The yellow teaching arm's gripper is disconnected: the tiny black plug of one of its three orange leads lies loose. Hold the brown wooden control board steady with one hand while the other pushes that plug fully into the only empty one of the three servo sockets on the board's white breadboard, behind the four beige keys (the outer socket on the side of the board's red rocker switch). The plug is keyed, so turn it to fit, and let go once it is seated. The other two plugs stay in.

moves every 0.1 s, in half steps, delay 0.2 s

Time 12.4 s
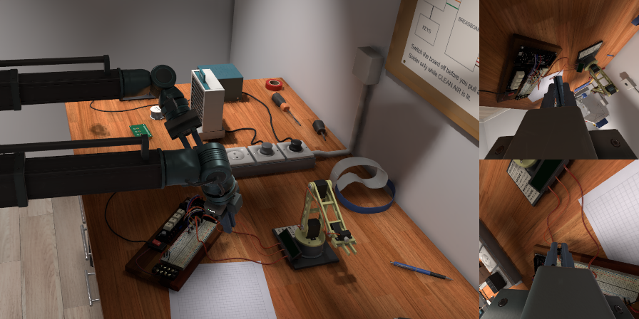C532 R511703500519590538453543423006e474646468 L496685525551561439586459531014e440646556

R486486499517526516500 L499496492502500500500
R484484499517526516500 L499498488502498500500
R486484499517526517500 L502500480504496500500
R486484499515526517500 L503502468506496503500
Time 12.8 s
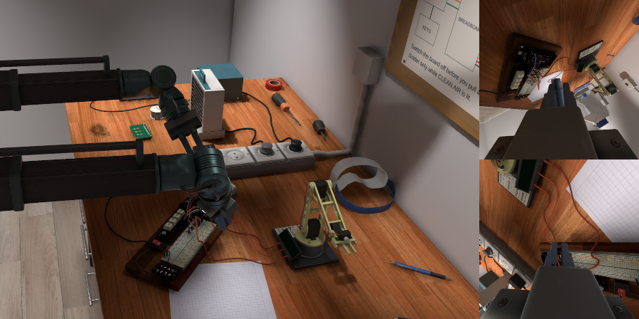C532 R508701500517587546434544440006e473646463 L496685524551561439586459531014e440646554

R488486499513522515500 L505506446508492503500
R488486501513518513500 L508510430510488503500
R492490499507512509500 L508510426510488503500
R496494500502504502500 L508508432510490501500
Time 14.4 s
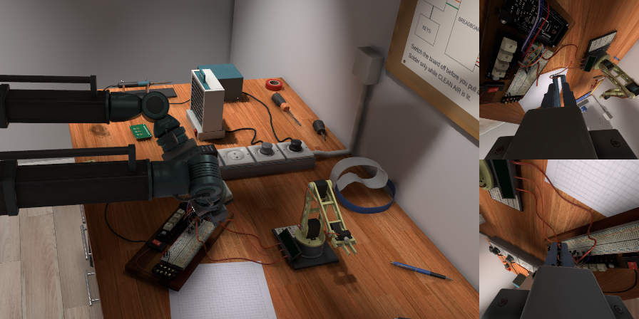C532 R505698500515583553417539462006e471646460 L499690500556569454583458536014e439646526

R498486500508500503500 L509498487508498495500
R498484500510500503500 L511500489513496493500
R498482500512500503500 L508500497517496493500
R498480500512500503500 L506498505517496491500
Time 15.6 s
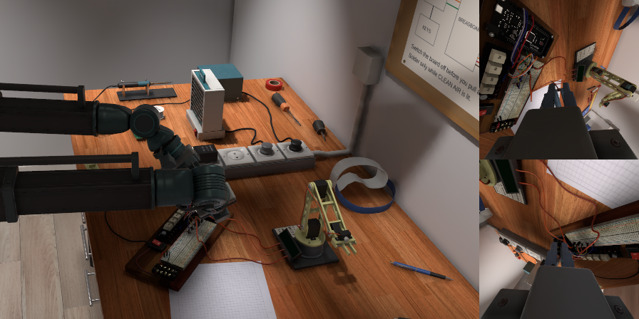C532 R505694500511576564415540467006e473646454 L502693502566574486574439528014e436646510

R498502500494500497500 L498502498508492503500
R498502500494500497500 L498500500506494503500
L498498500
hold
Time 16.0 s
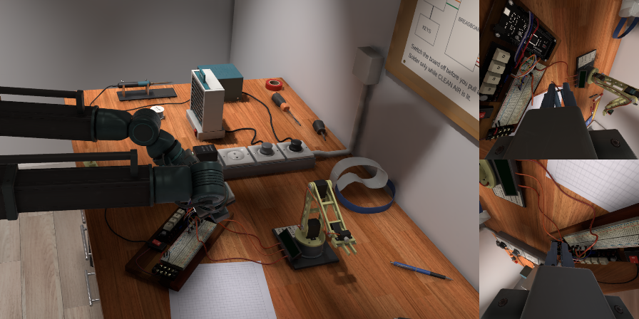C532 R505696500513579560415540465006e472646456 L502694501564576493574440529014e437646505

hold
L498496500
hold
L498496498500502500500
R498494500502500500500 L498496498498502500486
L500494498
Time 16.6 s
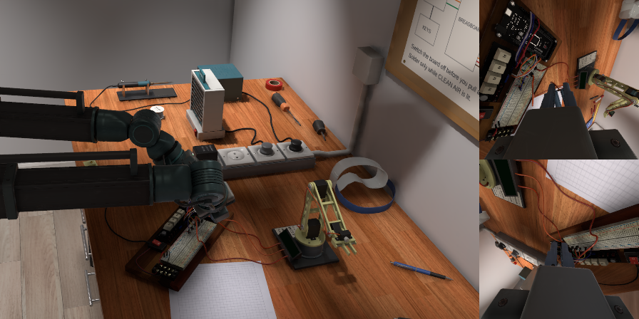C532 R505696500513579560415540465006e472646456 L502694501564577494575440528014e437646505

R498494500
L498496500
hold
hold
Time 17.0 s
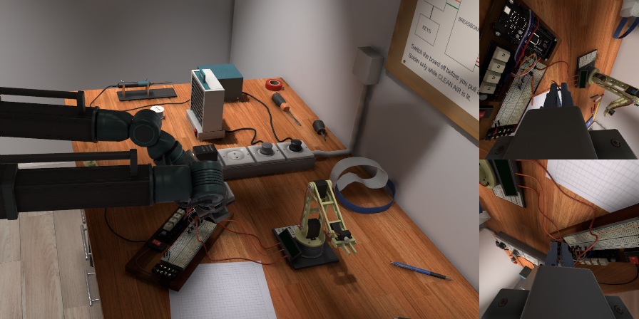C532 R505696500513579560415540465006e472646456 L503694501564576493575440529007e437646505

hold
hold
R498494502500500500506
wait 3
R501490490506500503500
R506478472514500505500
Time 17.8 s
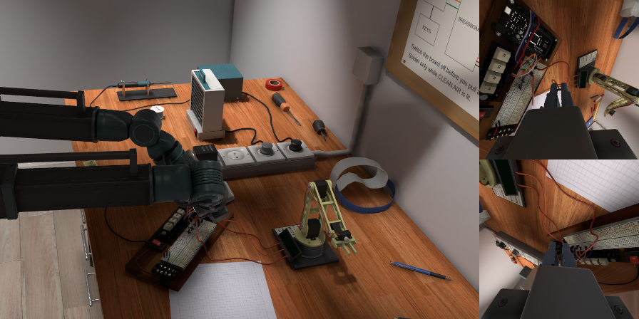C532 R505696500513579560415540465012e472646456 L503694501564576493575440529007e437646505

R508472455518500506500 L498496500504504498500
R505470442518498504500 L498496500508510499500
R501476448512494497500 L496496500510516499500
R491488463503490488500 L496496500516524497500
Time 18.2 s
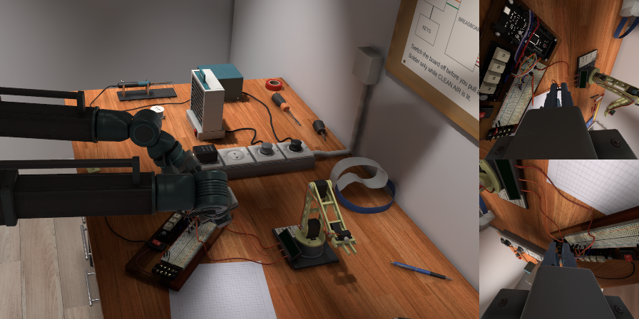C532 R506692493510573568414541469012e475646443 L503694501564576493575439526007e437646505

R486498479496486480500 L496494500520530496500
R483500483492484475500 L496494498520530496500
R481502484490482473500 L496496498518530498500
R481502484490482473500 L496496498518530498500
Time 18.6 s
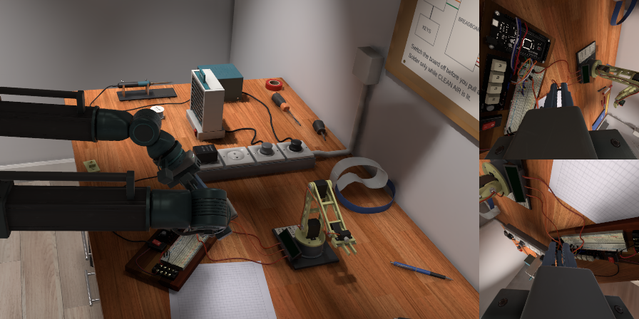C532 R505691485512571570422550462012e472646438 L502694500564576490577436503007e437646506

R481502486490482473500 L498496500520528496500
R481502486488482473500 L496496500520528496500
R481502486488480473500 L496496498520530496500
R481500488488480473500 L496496500520530496500
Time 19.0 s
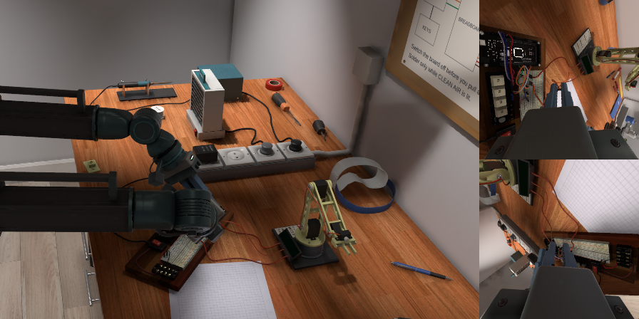C532 R501692481518573566442562447012e464646437 L502694500563576488572436473007e437646507

R481500488488480473500 L496496500518530496500
R481500488486480473500 L496496500518530496500
R483502488486480475500 L496496498519530494500
R481500490486480475500 L496496498519528494500
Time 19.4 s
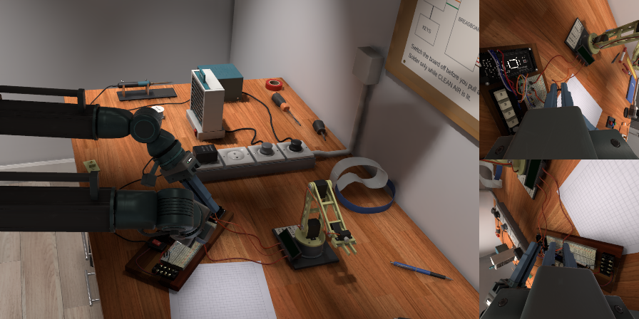C532 R497693479523575563462566435012e457646436 L501694500563576485562439451007e437646509

R481500490486480475487 L496496498521528494500
R481498488484480475500 L496494498520530496500
R483498488484478475500 L496494498518530496500
R481498490484478477500 L496494500519530494500
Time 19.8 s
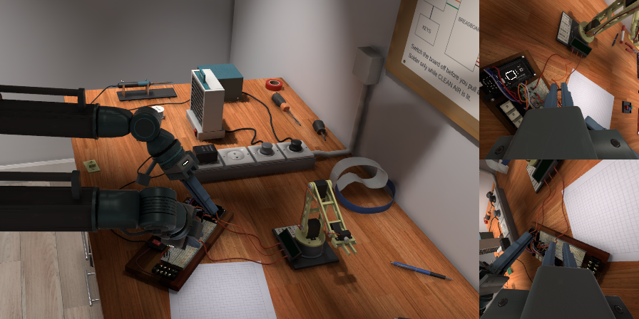C532 R493694476529576558489563423006e450646436 L501694499562576482544447428007e437646509

R483500490484480477500 L496496498519530494500
R481498492484480477500 L496496498519530494500
R481498492482480476500 L496496498519530494500
R483498490482480476500 L494496497519530494500
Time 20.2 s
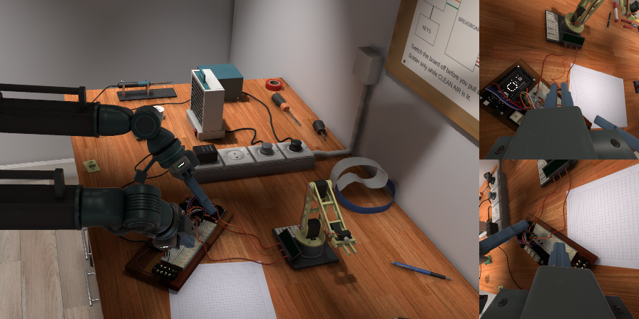C532 R490694474534577554513553416000e443646436 L501694498561576479523457413007e437646511

R483498490482480478500 L494496497519530492500
R483498490482480478500 L496496500519530492500
R485496493482480478500 L496496500517528491500
R485496493482480480500 L496496498517528491500
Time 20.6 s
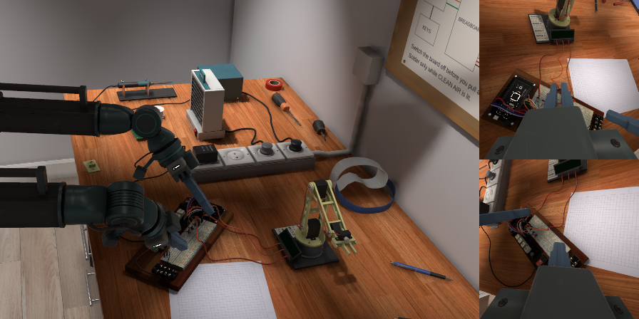C532 R486695472540578549534537414000e436646437 L500694498560576476500470405007e437646512

R485498493481482482500 L496496498519530492500
R485496493481482482500 L494496497519532492500
R485496493481484482500 L494496499517530493500
R486496495483486484500 L494496499517530493500
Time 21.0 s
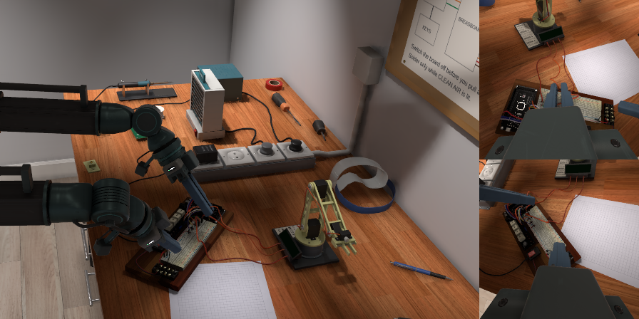C532 R484695470544578545549521415000e430646438 L499694497559576473479482404007e437646513

R490498497483488486500 L494496497517532493500
R492500497483490490500 L494498495515532493500
R494510497482494498500 L492500497512528497500
R498524498481496512500 L492504497510520501500
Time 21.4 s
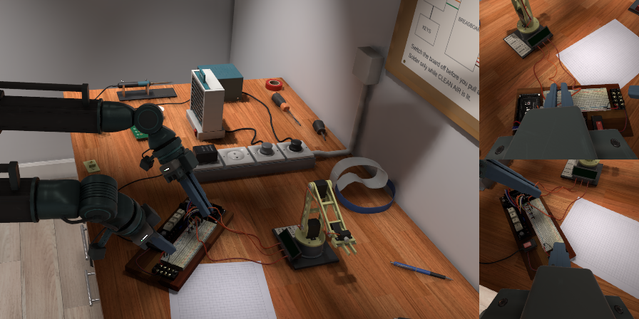C532 R481695469548578539559504419000e426646440 L498694497556576469456496410007e438646515

R500530500482498521500 L492510499507512507500
R500528502484500523500 L492516501507506513500
R498522502488502521500 L492516501507500513500
R498514500491502515500 L494512501507498511500
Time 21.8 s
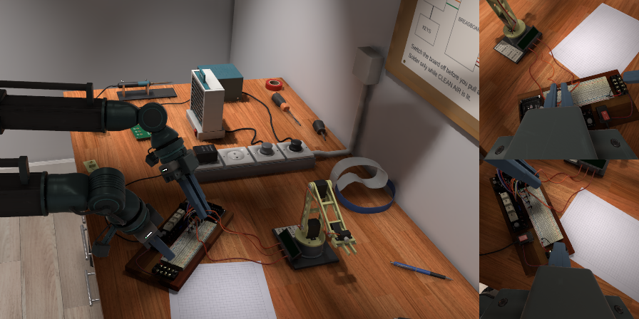C532 R481701469539587529561499421000e433646446 L497696497550580467445501417007e441646515

R498506500495502510500 L496506502505498506500
hold
hold
hold
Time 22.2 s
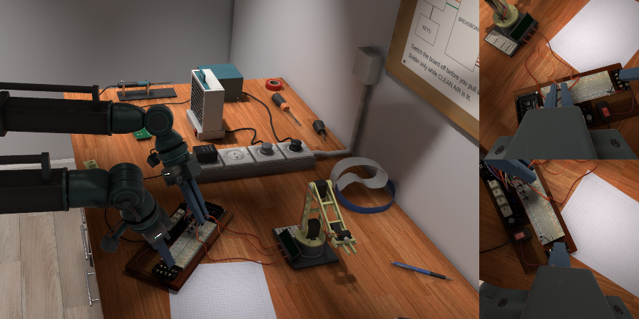C532 R481704469530592524560501420000e438646448 L496699497545585471445500416007e443646514

hold
R498496500498500502500 L498498500502500502500
R498498500496500504500 L498500500504500504500
R500500500496500504500 L500504500506500505500
R500502500495500506500 L498506502505500506500
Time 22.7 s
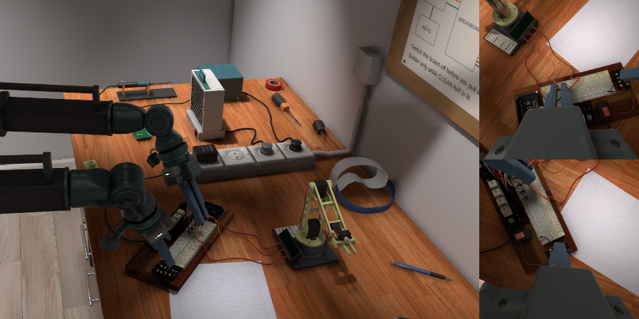C532 R481704469529593522560500420000e438646449 L496700497543586472445501416007e444646513

R500502500495498506500 L498506500507502507500
R500502500495498506500 L498506500507502507500
R498500500495500506500 L496506500507500509500
R498500500496500504500 L494506501505500508500
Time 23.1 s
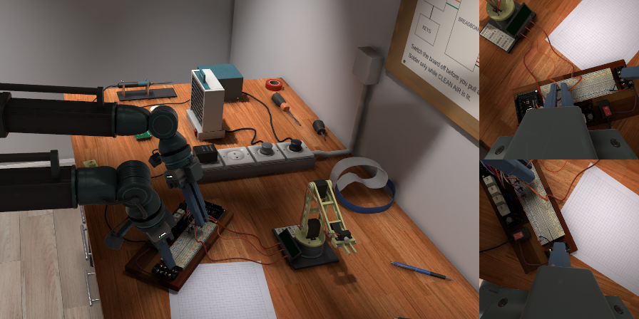C532 R481706469525595520561500421000e441646451 L496702497539589476444502417007e447646511

R498500500496500504500 L492502503503500506500
R498500500495500506500 L490500505504500504500
L490500503
R498498500498500504500 L492498503500500502500
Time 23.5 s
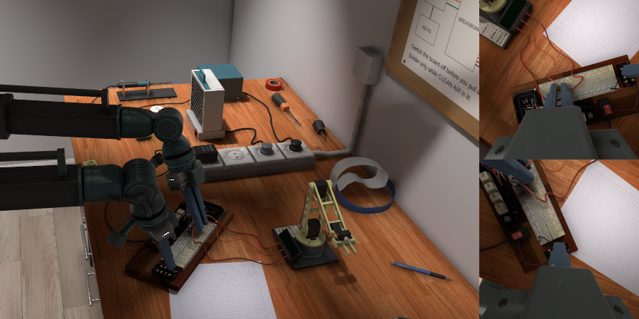C532 R481706469522596516561500421000e444646452 L495704497534592479444502417007e449646510

R498498500 L494496503
L496496502
hold
L498498500
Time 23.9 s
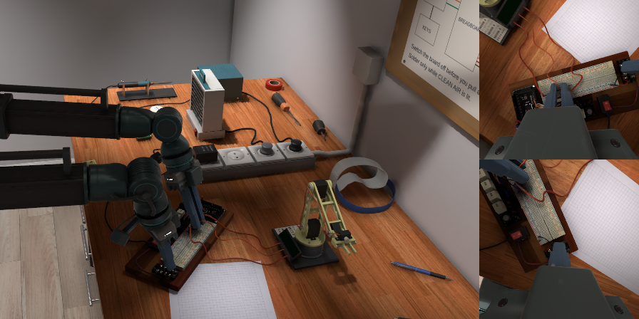C532 R481707469519597515561500421000e445646453 L494704498533592480444502417007e448646510

hold
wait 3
R500498502498502502500 L498498500502500500500
L498498500502500502500
L500500500502500504500
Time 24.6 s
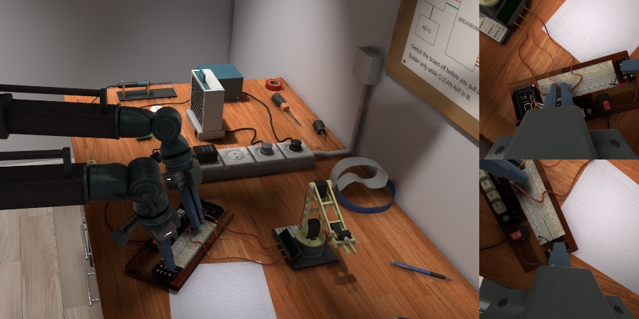C532 R481707469519597514561500420000e445646453 L494704498533592480444502417007e448646510

L500502502504500504500
hold
L498502500504498502500
L500502500504498504500
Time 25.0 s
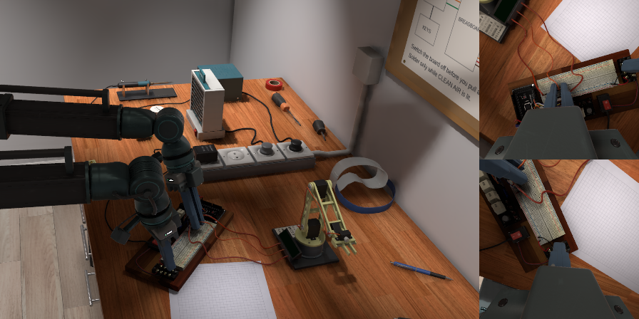C532 R481707469519597514560500420000e445646454 L494704498531593482444502417007e450646509

L500502500502500504500
L500502500502500504500
L500500500502500504500
L500500500
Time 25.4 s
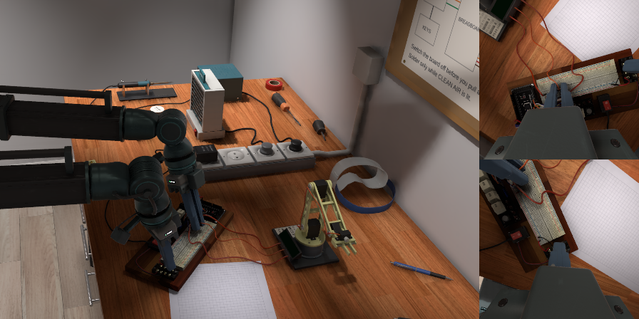C532 R481707469519597514560500420000e445646454 L494705498527595484445502417007e452646508

hold
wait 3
R500498500500500502500 L500500500502500502500
R500500500
hold
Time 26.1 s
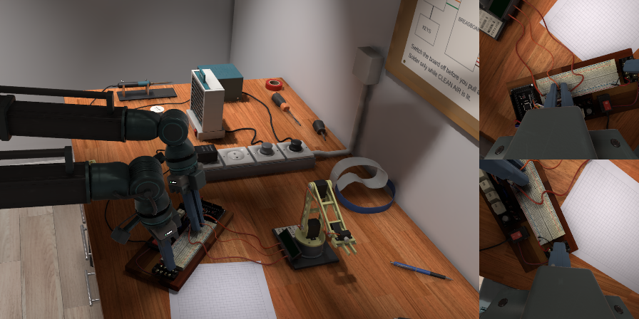C532 R481707469518597513560500420000e446646454 L494705498526595485445502417007e452646507

L500500500500502502500
hold
hold
L500498500500500500514
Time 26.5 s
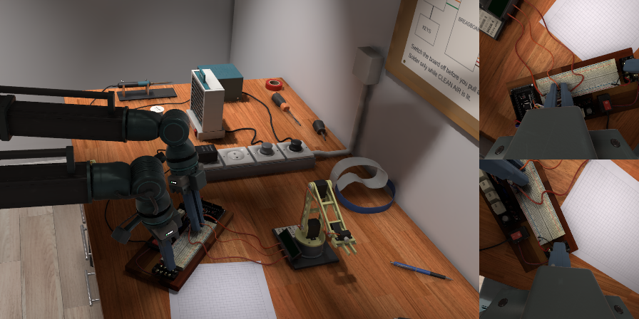C532 R481707469518598513560500420000e446646454 L494706498526595485444502417007e453646507

L500498498500500498504
hold
hold
hold
hold
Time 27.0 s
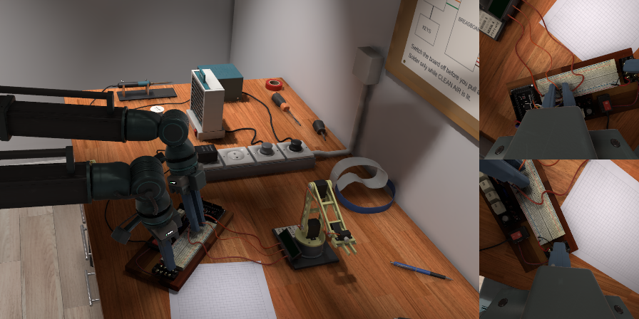C532 R481707469518597513560500420000e446646454 L494705498527595485444502417021e452646507

hold
hold
hold
hold
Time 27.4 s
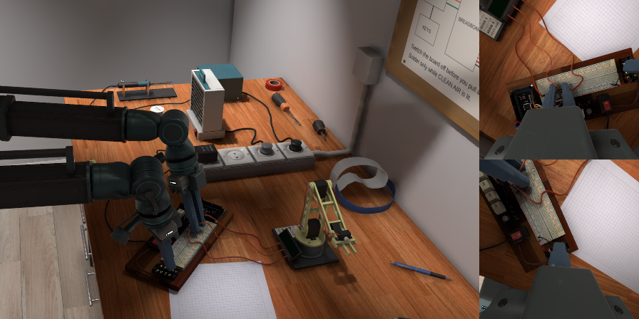C532 R481707469518597513560500420000e446646454 L494705498527595485444502417011e452646507

L502498498
L505500494
hold
hold
hold
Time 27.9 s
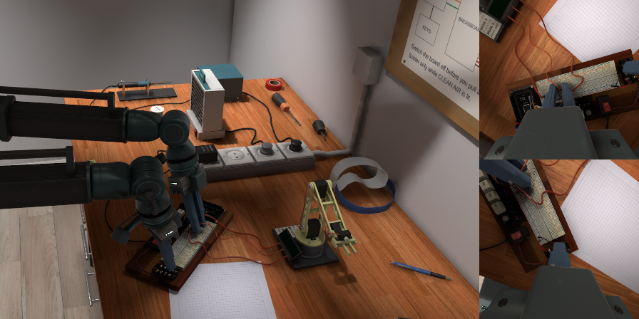C532 R481707469518597513560500420000e446646454 L494706497526595485444502417011e453646506

L500500498500500502500
L500500498502500504489
hold
hold
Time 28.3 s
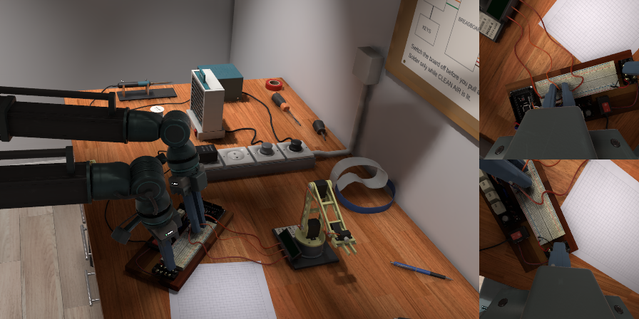C532 R481707469518597513560500420000e446646454 L494706497525596485444502417011e454646506

L500498500
hold
hold
hold
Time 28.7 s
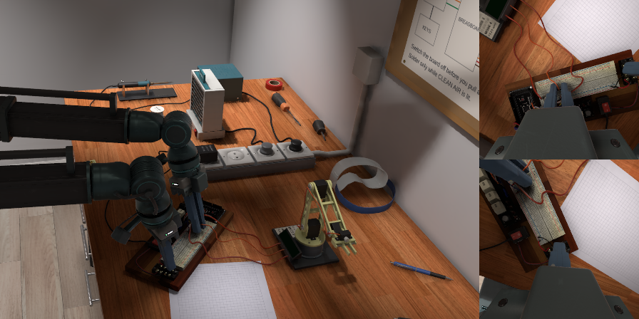C532 R481707469518597513560500420000e446646454 L494706497525596485444502417007e454646506

hold
R498494500505500492500 L502498500498500498500
R498488500509502485500 L502496500496500498500
R498478500514502477500 L502492500494500495500
R498470500519500471500 L504488498493502491500
R498462500521500470500 L504484498493502489500
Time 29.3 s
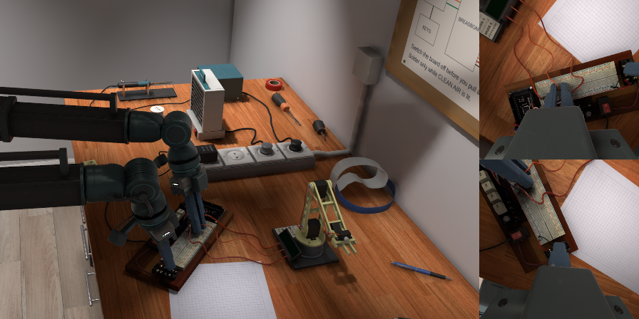C532 R481706469525595518560499420000e439646450 L495706497526595483444501417007e453646507

R498456500521500470500 L504482498491500487500
R498458502522496474500 L506476501487500483500
R500462504520490482500 L506468503484500477500
R507470511513480487500 L506464503484500475500
